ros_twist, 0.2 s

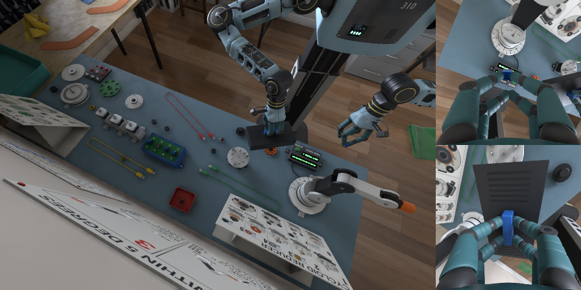R 376 -237 982, 24 15 -96, -92 -29 -28, 9, tips 18 -14 130, 19 12 130, -19 12 130, -19 -13 130. L 400 16 1038, 30 -16 -94, 14 -97 21, 6, tips 19 9 129, 19 -14 131, -19 -3 130, -19 6 130. Base. Camera 784 -389 1684, -40 -7 -92, -17 98 0

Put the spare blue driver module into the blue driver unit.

right_twist: {linear: {x: 0.000, y: 0.002, z: 0.000}, angular: {x: 0.00, y: 0.00, z: 0.00}}
right_gripper: {position: 0.000}
right_thumb: {thumb_x: 0.000, thumb_y: 0.000, thumb_z: 0.000}
right_index: {index_x: 0.000, index_y: 0.000, index_z: 0.000}
right_middle: {middle_x: 0.000, middle_y: 0.000, middle_z: 0.000}
right_ring: {ring_x: 0.000, ring_y: 0.000, ring_z: 0.000}
left_twist: {linear: {x: -0.001, y: -0.001, z: -0.002}, angular: {x: 0.00, y: 0.00, z: 0.00}}
left_gripper: {position: 0.000}
left_thumb: {thumb_x: 0.000, thumb_y: 0.000, thumb_z: 0.000}
left_index: {index_x: 0.000, index_y: 0.000, index_z: 0.000}
left_middle: {middle_x: 0.000, middle_y: 0.000, middle_z: 0.000}
left_ring: {ring_x: 0.000, ring_y: 0.000, ring_z: 0.000}
cmd_vel: {linear: {x: 0.000, y: -0.006}, angular: {z: -0.01}}
